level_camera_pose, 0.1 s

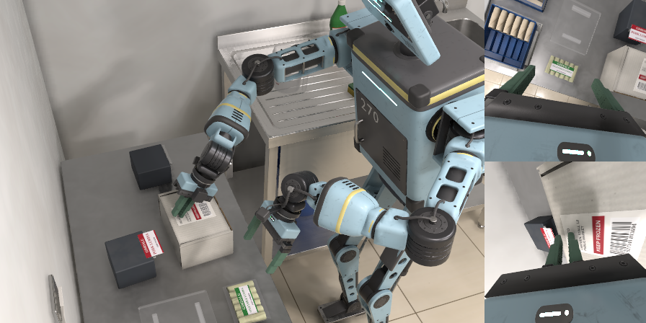R -178 1210 1138, -53 82 -23, 76 58 31, 12. L 47 1125 924, -44 87 -22, -45 1 90, 110. Base. Camera 1329, 0 67 75, 100 0 0
R455803534447582477576558531012 L512781481456587478455501590110 B500500500

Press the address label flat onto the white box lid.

R456801535447582477576558531013
